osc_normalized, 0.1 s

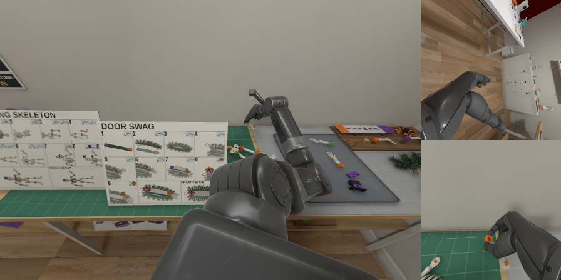R 85 -794 94, 49 0 -87, 0 -100 0, 7, tips 15 31 124, 15 61 125, 7 44 63, -10 42 56, -22 41 51. L 403 608 103, 100 0 -6, 3 -82 57, 96, tips 15 12 123, 21 -106 124, 4 -106 125, -13 -107 122, -28 -104 102. Base. Head -69 41. Camera 28 -80 555, 25 -70 -66, -93 -36 2

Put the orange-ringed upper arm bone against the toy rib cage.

[0.058, 0.020, -0.002, -0.009, -0.006, 0.118, 1.00, 0.000, 0.000, 0.000, 0.000, 0.000, 0.000, 0.000, 0.000, 0.000, 0.000, 0.000, 0.000, 0.000, 0.000, 0.000, 0.000, 0.000, 0.000, 0.000, 0.000, 0.000, -1.00, 0.000, 0.000, 0.000, 0.000, 0.000, 0.000, 0.000, 0.000, 0.000, 0.000, 0.000, 0.000, 0.000, 0.000, 0.000, 0.000, 0.000, 0.000, 0.000, 0.000]
